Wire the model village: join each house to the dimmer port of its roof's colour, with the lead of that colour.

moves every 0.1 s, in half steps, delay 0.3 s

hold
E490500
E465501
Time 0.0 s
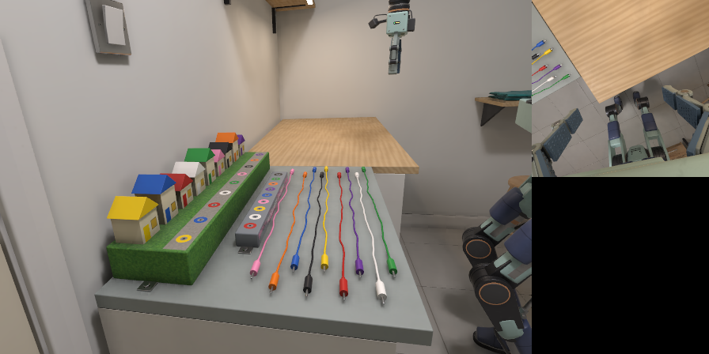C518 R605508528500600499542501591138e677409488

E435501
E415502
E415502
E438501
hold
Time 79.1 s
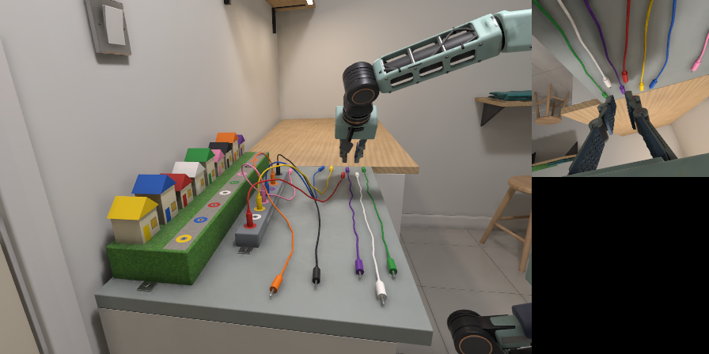C518 R555563465513571569402500519020e625491390

hold
R501502504500500500497
R503508524500502500500
R506514550
R507522562
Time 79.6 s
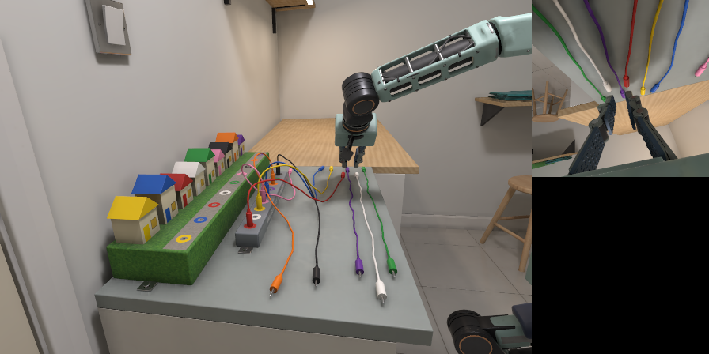C518 R555565466513571569402500519020e625491390

R506524560500502500500
R505528542
R504530518
R500518502
hold
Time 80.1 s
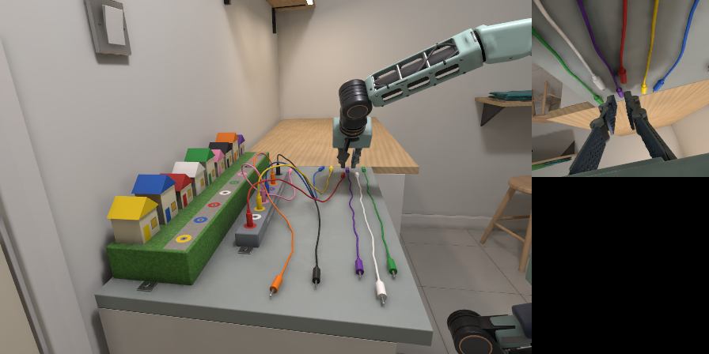C518 R557570479515571569402501521017e620493394

hold
R500502500498500500482
hold
hold
hold
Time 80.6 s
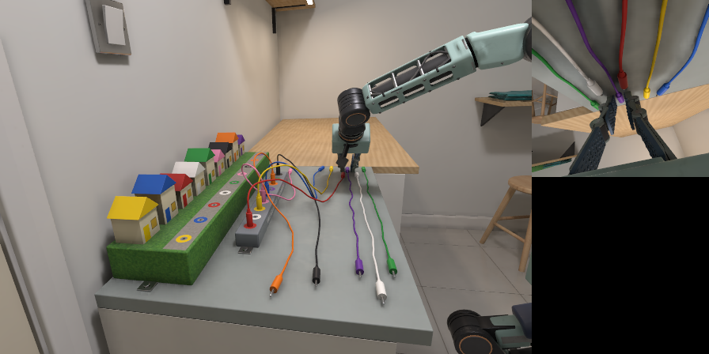C518 R557573480515571569402501521015e620494395

R498496498
R493478495492498510500
R490454490484498522500
R484432483474500532500
R474424473469502539500
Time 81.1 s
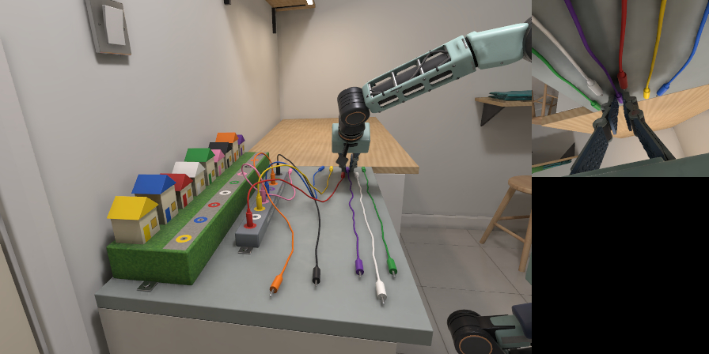C518 R556571480513573567402498520010e622493395

R460436457469504545500
R448454446469508547500
R442470437469512547500
R439476433469514547500
R439476433469516547500
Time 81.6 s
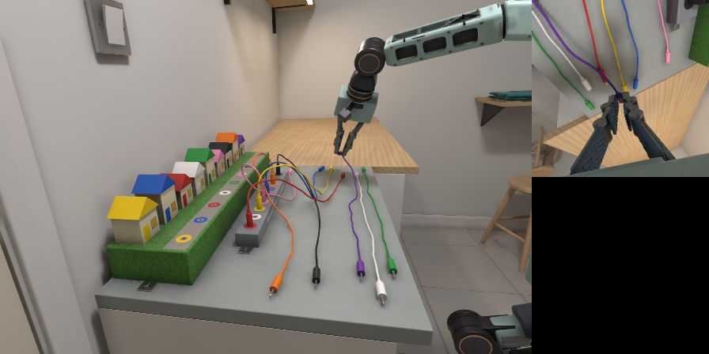C518 R547555470483588545409468528010e635488395

R440478437469516545500
R438480439471520545500
R441484443470524543500
R440486447470528541500
R444486457471532537500
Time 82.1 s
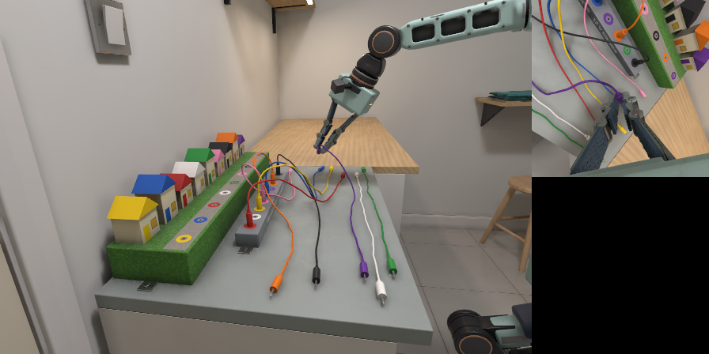C518 R530548453451583526436445554010e641486393

R445490461472536532500
R446492464472538530500
R446494468472538530500
R447494470470538531500
R449498470469538527500
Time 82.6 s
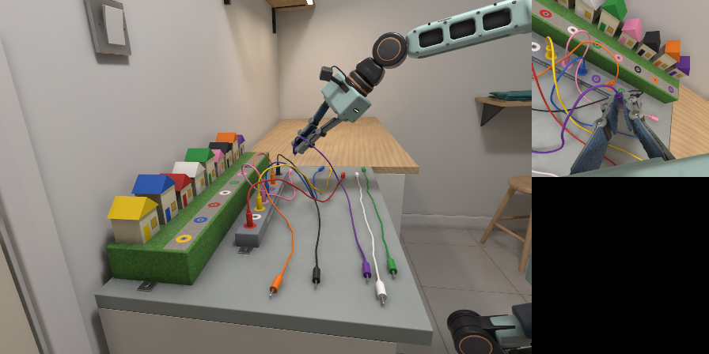C518 R513545440432569525481451585010e642485390

R453504471468538523500
R467520478464530514500
R479536486460520506500
R491548496461510498500
R498550498466502493500
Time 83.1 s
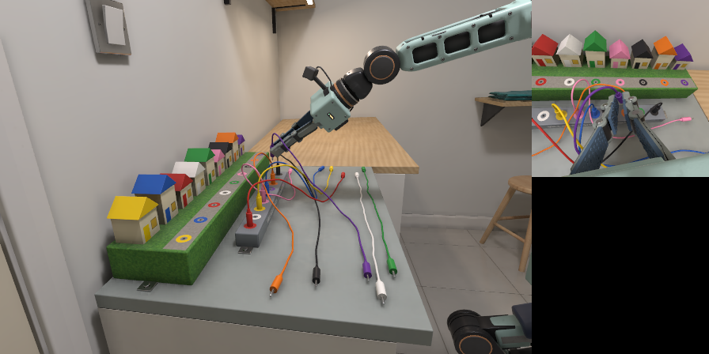C518 R501547433428564528519479596010e635487388

R500544500476500495500
R502534500489500496500
R502520500496500499500
hold
hold
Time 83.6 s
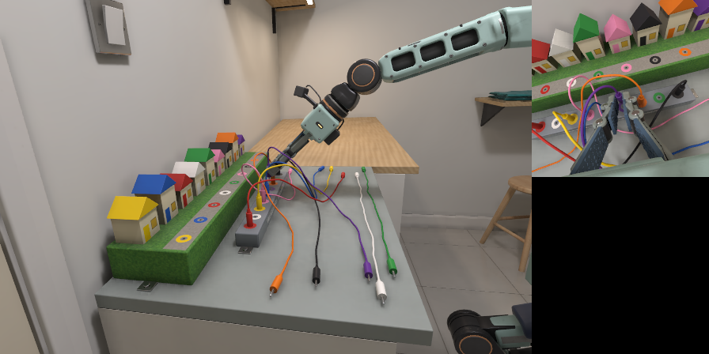C518 R501558432431571515521500598010e629489393

hold
hold
hold
hold
hold
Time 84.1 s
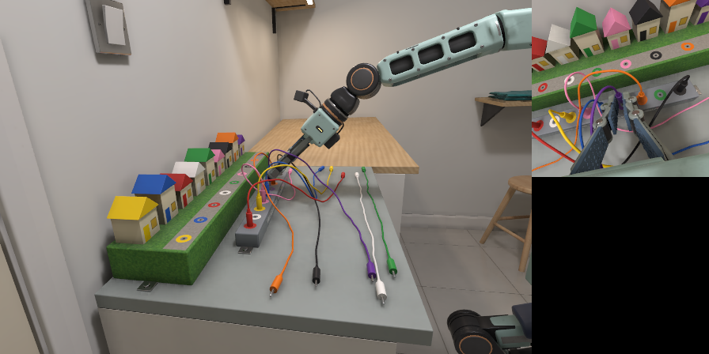C518 R501559432431571514521501598010e629489393

R500506500498500500500
R500512500
R500516500498500500500
R500518498
R500522500
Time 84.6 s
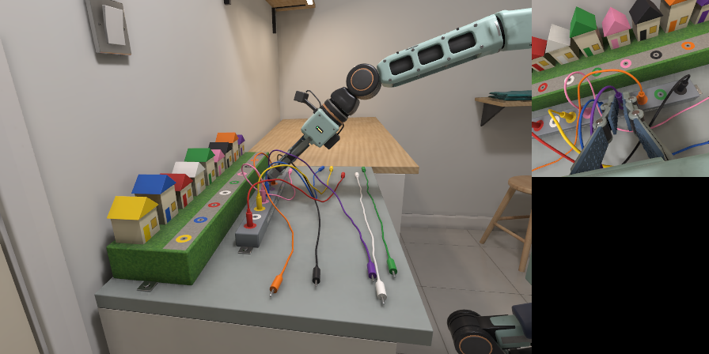C518 R501560432431571514521502598010e629490393

R500530500
R500536500
R502538500
R502538498
hold
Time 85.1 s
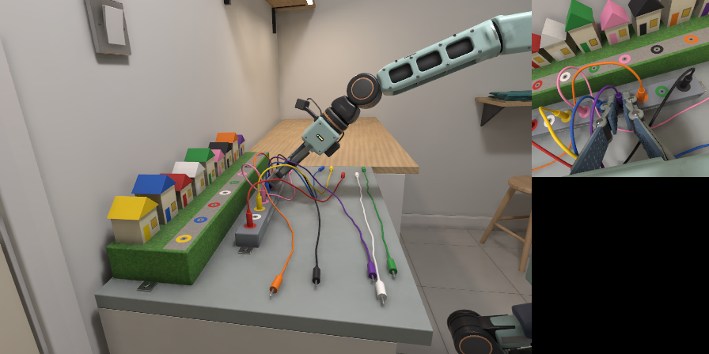C518 R501564433429569514521502598010e629490394

R502520498
R500510500
R500502500
R500496500
hold
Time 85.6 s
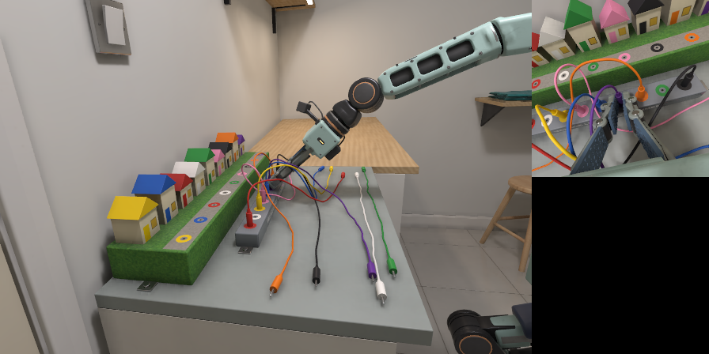C518 R501565433430570514521502598010e629490394

hold
R500496498500500500510
hold
hold
hold
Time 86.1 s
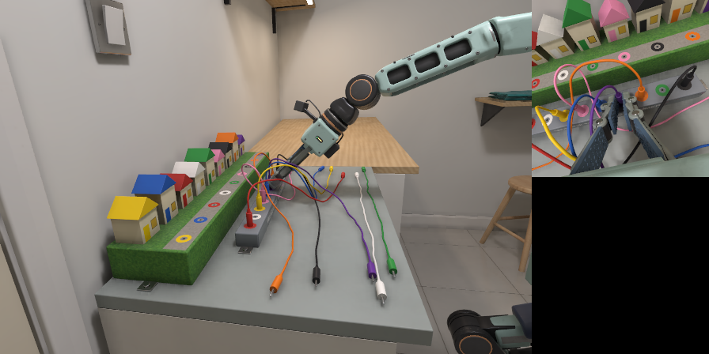C518 R501564432431571514521502598014e628490394

hold
hold
R520480498
R542458493498502498500
R561434489489508494500
R566428484481516486500
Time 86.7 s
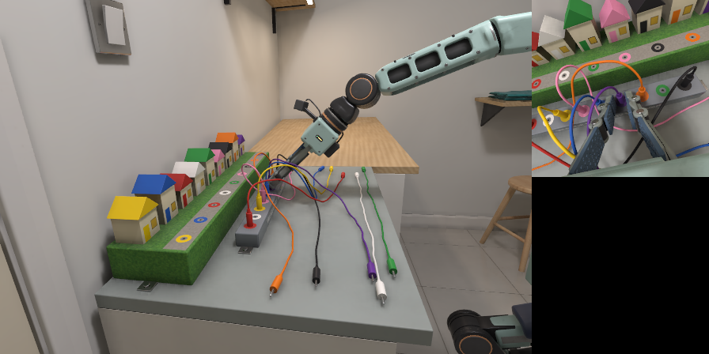C518 R501564432431571514521502598020e630489393

R562434475471526478500
R549458459464530473500
R537480443459532472500
R531494426459534472500
R527504415459534472500
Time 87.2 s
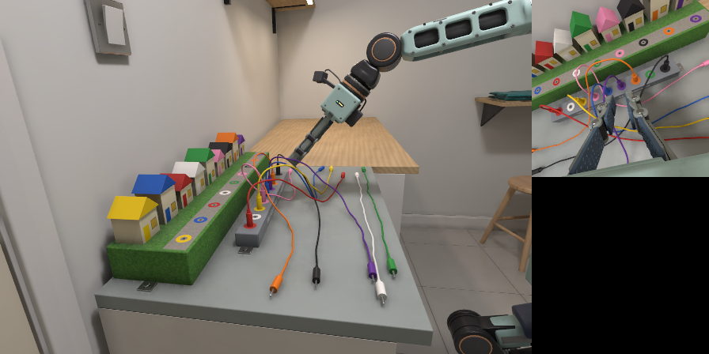C518 R517547427441580510536515592020e640486390

R524508411459534472500
R524508411459534472500
R526508409459534472500
R526508409460532474500
R524508409457532472500
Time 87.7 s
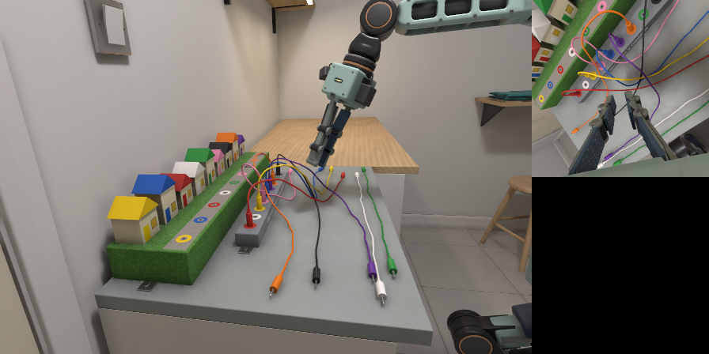C518 R525546406464593491568532566020e634488389

R524506411459532472500
R524508409459532472500
R523510413460532474500
R520516420460532474500
R516526431460532474500
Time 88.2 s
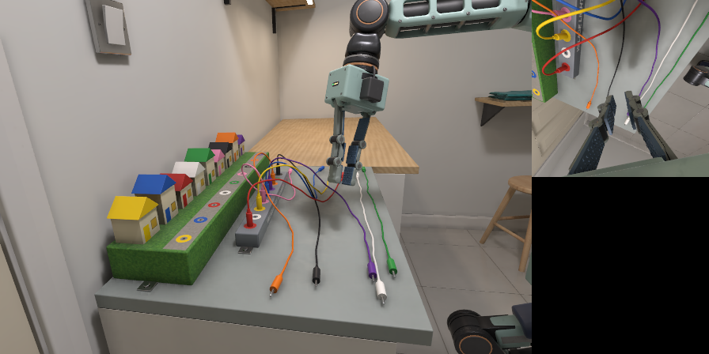C518 R532547381482592464591529528020e630489388

R513538444462532475500
R504552462466528476500
R500554480472520483500
R498550488481514490500
R500536492491508494500
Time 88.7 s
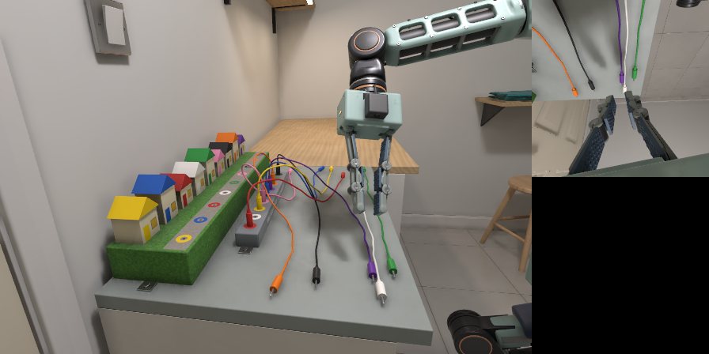C518 R536556361488576436599506489020e629489388

R499520494
hold
hold
hold
R499506476500500502497
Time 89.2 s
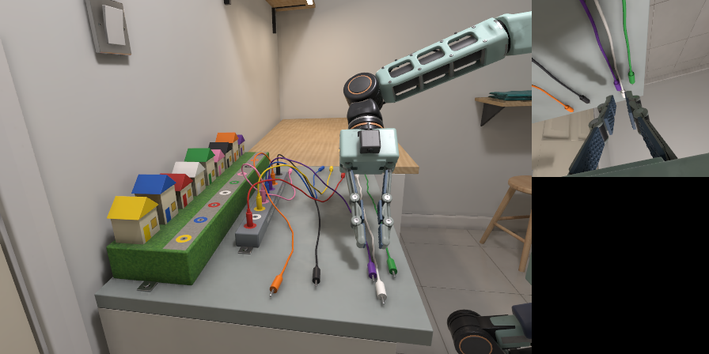C518 R536564360487570430598499481020e627490389

R497514447
R494520434502502500500
R494522442
R498528462
R499528484
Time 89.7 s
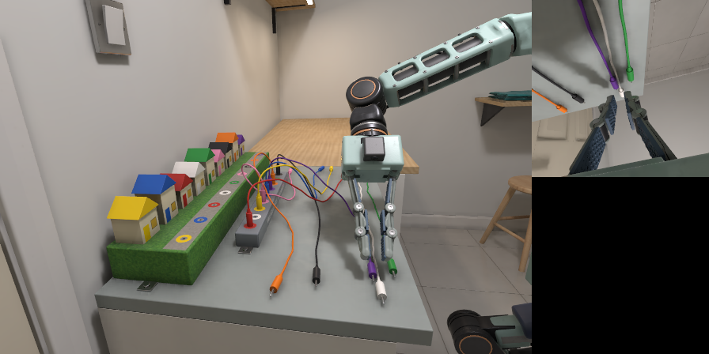C518 R535567350487570430598500481017e627490387

R499518496
hold
R500500500
hold
R498500500500500502482
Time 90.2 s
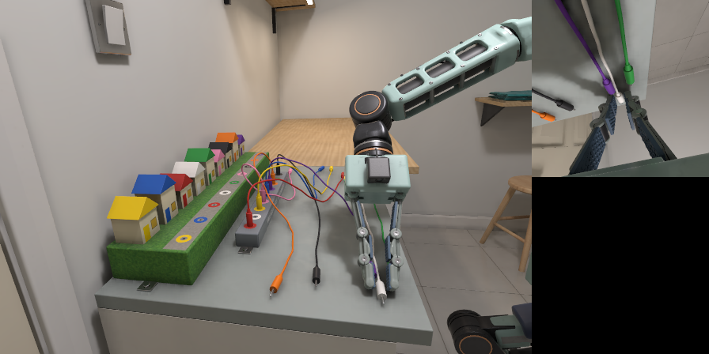C518 R535572345487570430598499480017e625490386

hold
R500500500500500500500
hold
hold
hold
R500496502502500502500
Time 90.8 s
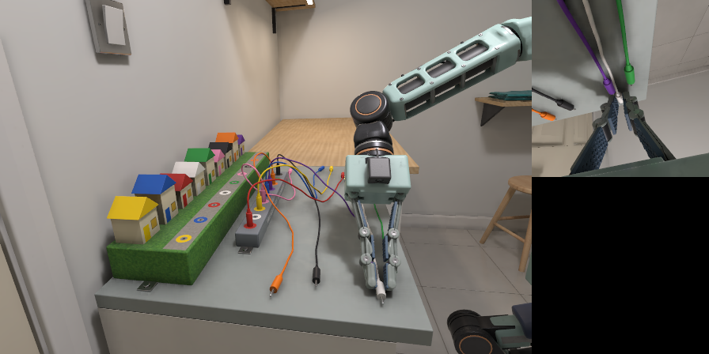C518 R535572345486570430598500481011e626490386

R497476505511500506500
R492454510523502512500
R485434517534502517500
R479426527544500523500
R472436541549496529500
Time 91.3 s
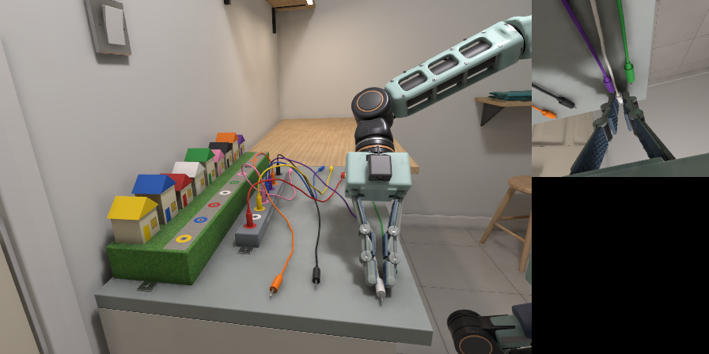C518 R534569346484574435598504481010e630489385

R466456550547490531500
R461470557545488531500
R460474562545486531500
R459478560545484531500
R457480560547482531500
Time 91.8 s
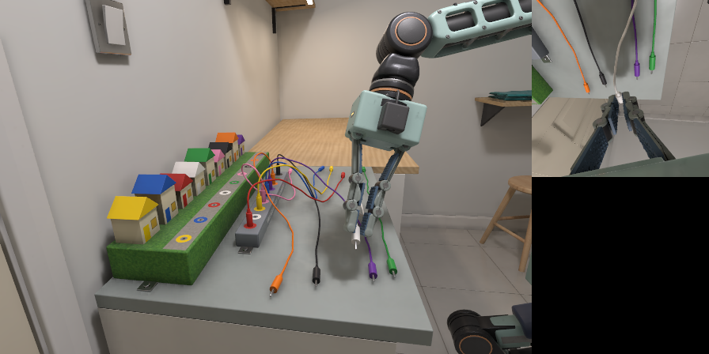C518 R526553358463588471593537496010e639486382

R459480558545480529500
R458482554543476528500
R455486550542472526500
R455490546541470522500
R456492544541466520500
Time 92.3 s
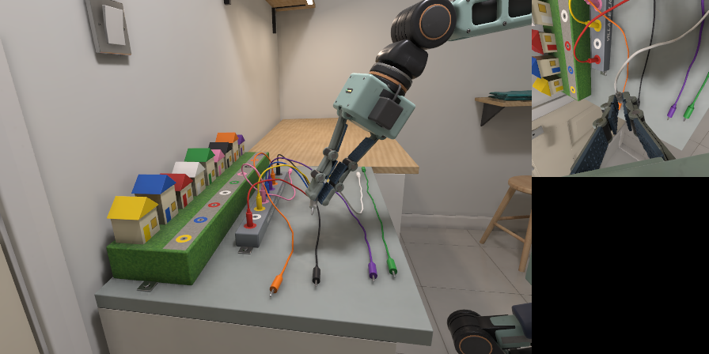C518 R516548372443582497579555528010e643485382

R457494540538462516500
R456492536538460515500
R456494536538460515500
R456496536538462515500
R460502533539464510500
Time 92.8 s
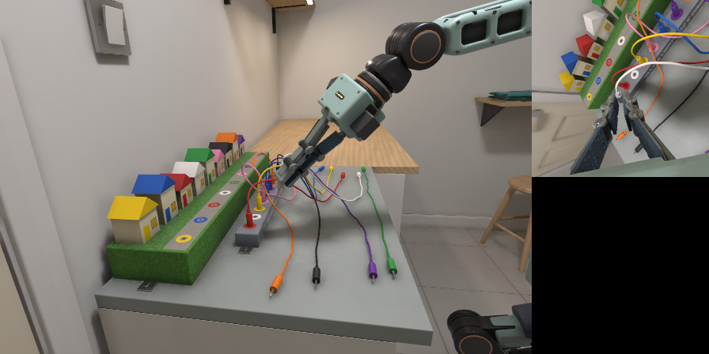C518 R502545385427568504548547574010e640486383

R470518525539472500500
R481536516539480490500
R491548508535490482500
R496550503528498480500
R500544500518502486500
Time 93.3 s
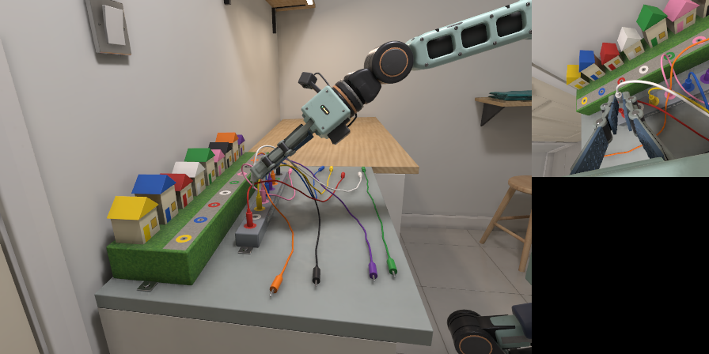C518 R493547393423564504522521595010e632488385

R500536502509502494500
R502520502
hold
hold
hold
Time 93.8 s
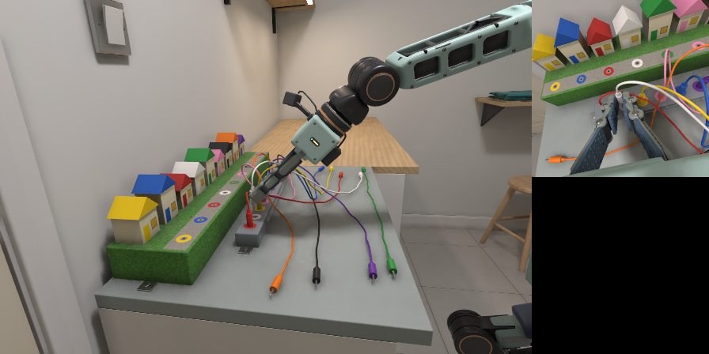C518 R493559393431571515521500598010e627490382

hold
R500506498502500498500
R500512498504500497500
R498516500504500499500
R500518500
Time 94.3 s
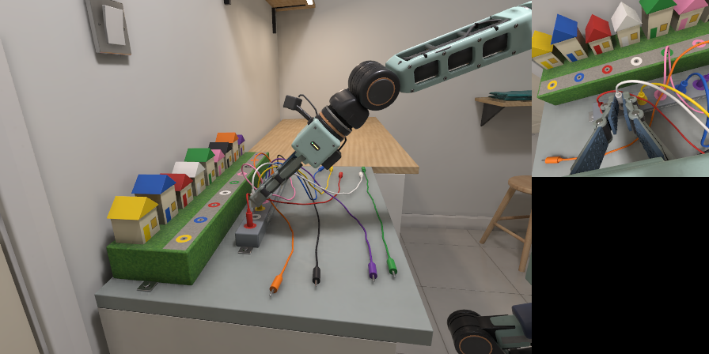C518 R493560393432571515521499598010e626490382

R500524502
R500530500
R500534500
R502540500
R502536500
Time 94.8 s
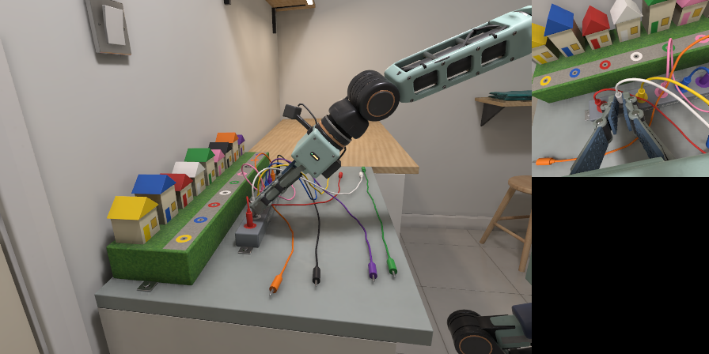C518 R493563393431570516521498598010e625490381

hold
R500520500
R500510500
R500502500
R500496500
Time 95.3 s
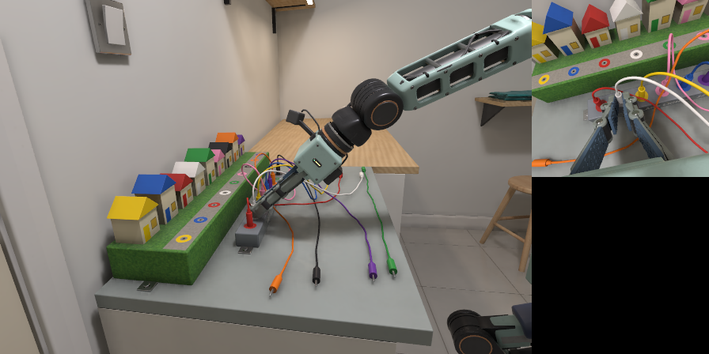C518 R493565393430570516521498598010e625491380

hold
R500496500
hold
hold
R500496500500500500510
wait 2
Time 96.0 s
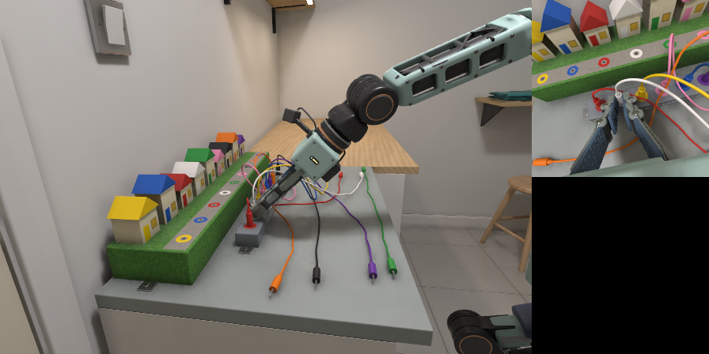C518 R493565393432571516521498598010e625491381

hold
hold
hold
R520480496
R541456489502498498500
R560432485506492491500
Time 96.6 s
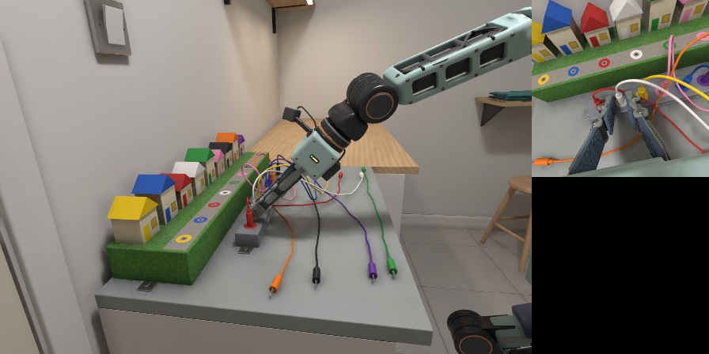C518 R493564393432571516521498598020e625491381

R571426489512486481500
R574434511519476472500
R573458536523470463500
R573482564525466456500
R572498579526466458500
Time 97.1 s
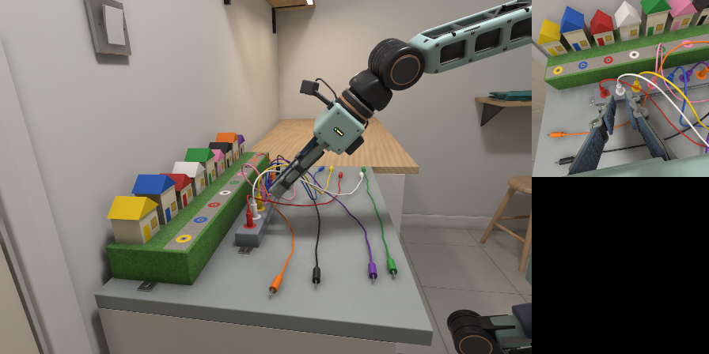C518 R509548392439578516509488599020e638486383

R570508590526466458500
R570508591526466458500
R573508595528466457500
R573506593528468457500
R573508595528468457500
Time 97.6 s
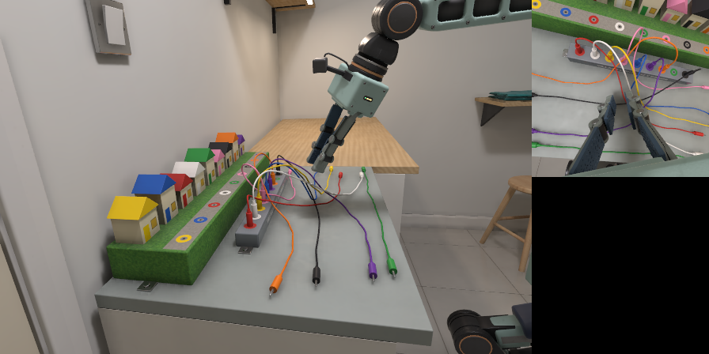C518 R528546413467592521469469590020e638486386

R571508593526466458500
R573506595528466457500
R572506591528468457500
R570508591528468457500
R566512588526466458500
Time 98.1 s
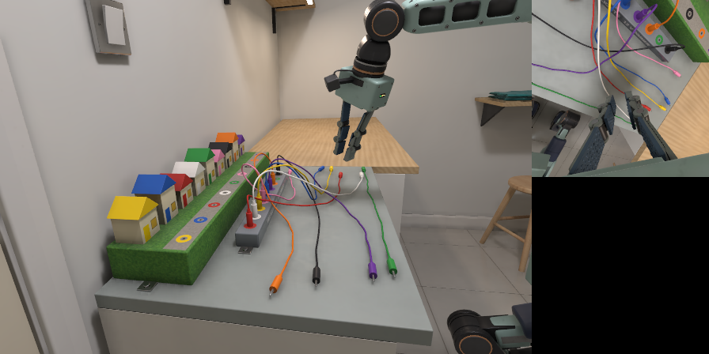C518 R546547435491593535434468568020e638486389

R560522579526466460500
R549534569527468462500
R529550549524472466500
R512562528519476472500
R503556514512484481500
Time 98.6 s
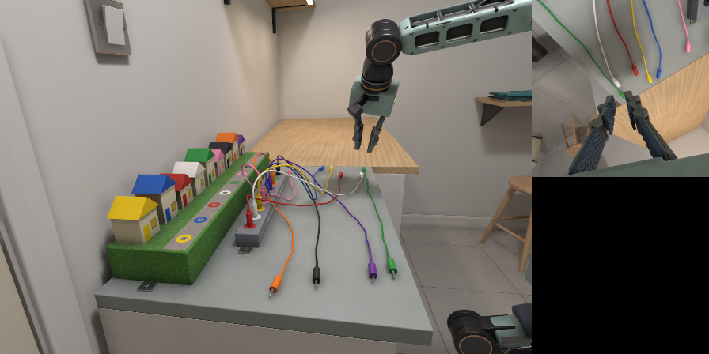C518 R564552459510581558408486536020e640486389

R500540508507494492500
R501522504502498498500
hold
hold
hold
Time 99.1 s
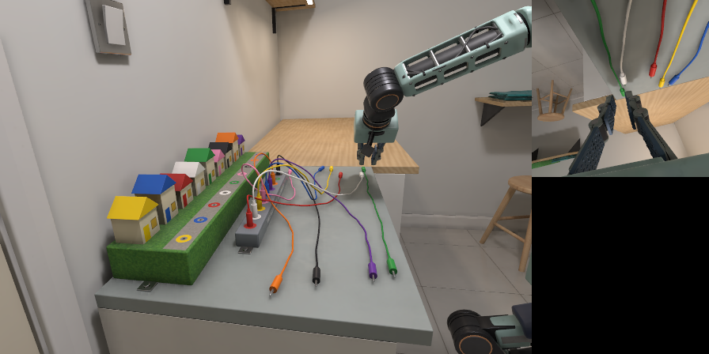C518 R567565465514571569402500520020e636487390

R504506528500500500497
R507514554
R509522563
R508524560
R506526540
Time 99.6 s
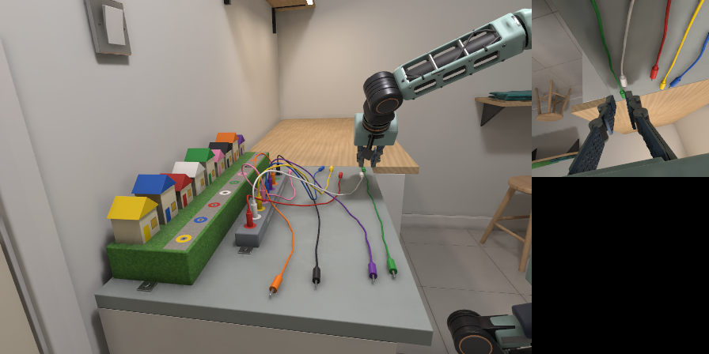C518 R568566469514571569402501520017e634487391

R504528518500498502500
R501518504
hold
hold
R500500498500500500482
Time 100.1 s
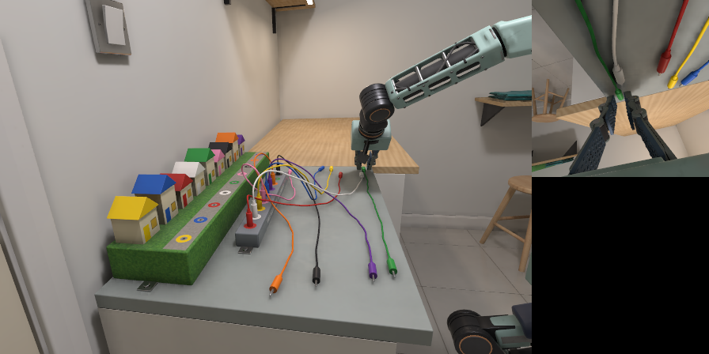C518 R570573480514571569402500519017e631489394

hold
hold
hold
hold
hold
R498496500498500500500
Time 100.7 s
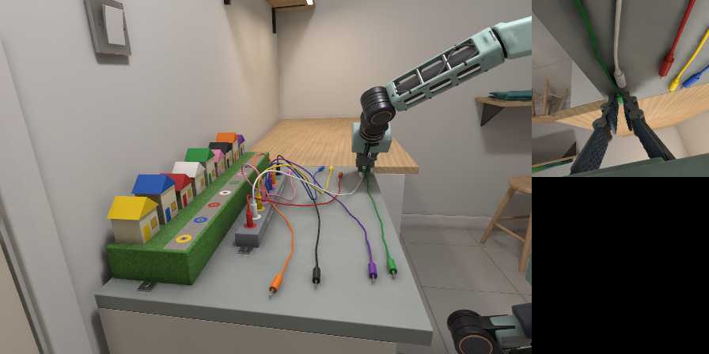C518 R570573480514571569402500519011e631489394

R493476497492500510500
R489454494484500520500
R480434490474498530500
R468426484467500540500
R454434475467506546500
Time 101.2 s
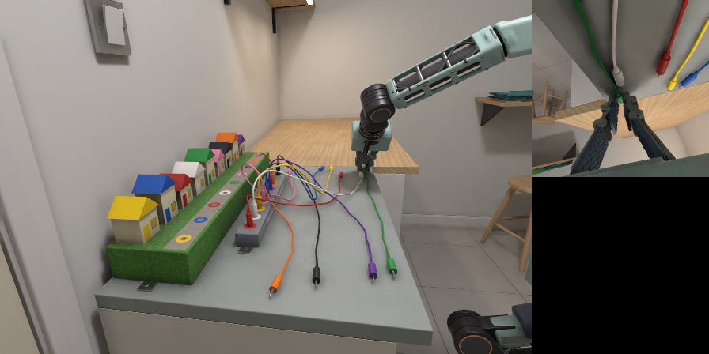C518 R568568479508576564402494520010e635487394

R444456465469510547500
R434472461469512547500
R432476459469514547500
R430480460469516547500
R433478461471516545500
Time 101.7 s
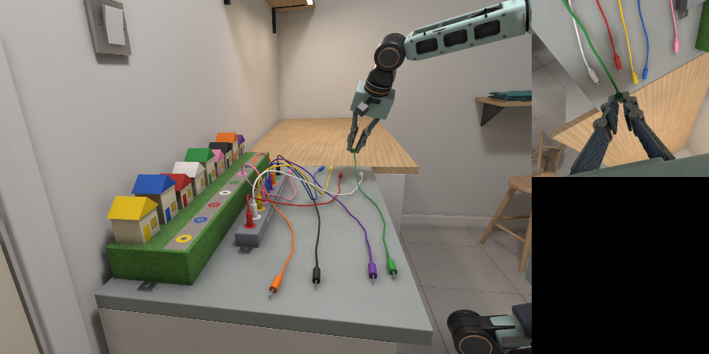C518 R557554472480588542411465530010e643485394

R433480465471520545500
R432484467470524543500
R432488469471528539500
R433490473471532537500
R436492479471536535500
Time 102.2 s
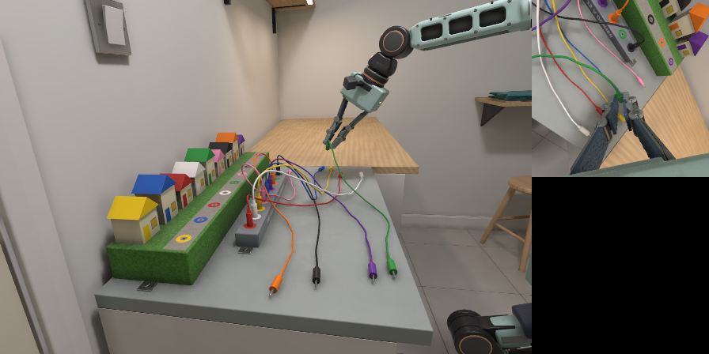C518 R536547461445580523443444560010e645485394

R437492483472538530500
R437492483471540529500
R437494483471540529500
R439498484471540529500
R444502485468536525500
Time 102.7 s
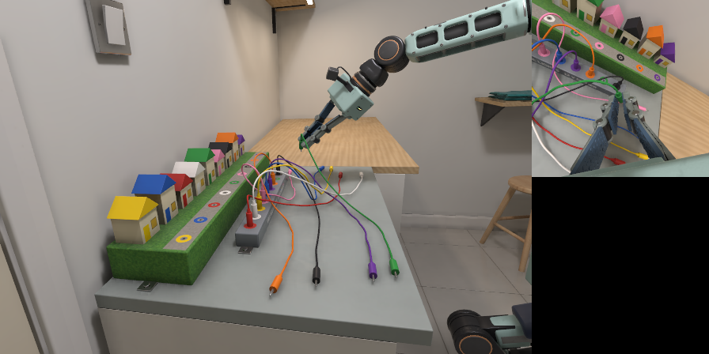C518 R519545456431569524481451585010e641486393

R459518488464528516500
R476536495462518504500
R489548498460510496500
R498552498464504493500
R500544498476500495500
